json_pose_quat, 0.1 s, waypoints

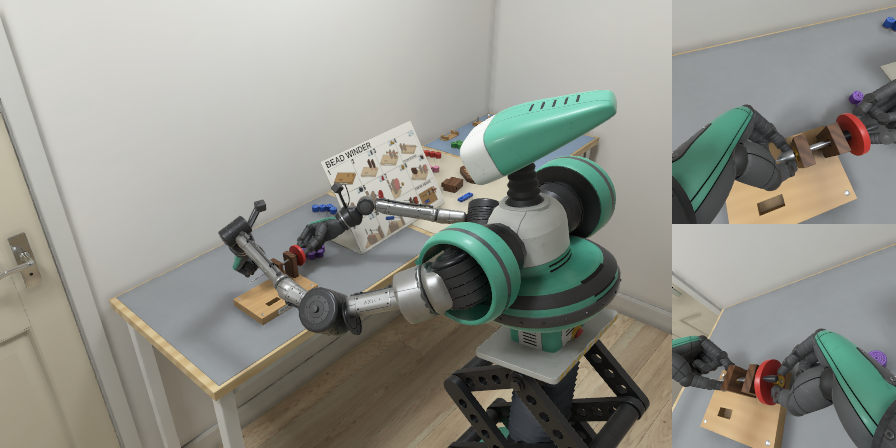R 659 129 879, -11 89 -43, 97 0 -26, 5, tips 14 32 124, 16 60 125, 6 44 71, -10 40 63, -21 39 57. L 657 248 878, -30 -50 -81, -94 0 34, 3, tips 15 -33 124, 16 -58 126, 7 -45 63, -10 -43 55, -22 -42 51. Base. Camera -470 1009 1773, 65 -58 -50, -69 -72 -6
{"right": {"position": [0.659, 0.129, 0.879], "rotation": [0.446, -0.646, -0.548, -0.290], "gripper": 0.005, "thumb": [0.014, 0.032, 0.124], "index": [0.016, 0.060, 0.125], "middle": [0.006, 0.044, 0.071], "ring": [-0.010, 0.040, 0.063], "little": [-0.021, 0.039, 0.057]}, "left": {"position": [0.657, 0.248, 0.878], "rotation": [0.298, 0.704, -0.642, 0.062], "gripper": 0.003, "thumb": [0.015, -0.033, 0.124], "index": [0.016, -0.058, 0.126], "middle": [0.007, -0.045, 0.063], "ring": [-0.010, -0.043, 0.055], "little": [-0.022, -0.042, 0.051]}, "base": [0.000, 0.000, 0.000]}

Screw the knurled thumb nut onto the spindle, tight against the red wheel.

{"right": {"position": [0.657, 0.129, 0.878], "rotation": [0.472, -0.659, -0.529, -0.253], "gripper": 0.007, "thumb": [0.015, 0.030, 0.124], "index": [0.016, 0.062, 0.125], "middle": [0.006, 0.044, 0.073], "ring": [-0.010, 0.040, 0.064], "little": [-0.021, 0.039, 0.058]}, "left": {"rotation": [0.295, 0.704, -0.643, 0.063], "gripper": 0.000, "thumb": [0.017, -0.054, 0.116], "index": [0.020, -0.036, 0.117], "little": [-0.021, -0.042, 0.051]}}
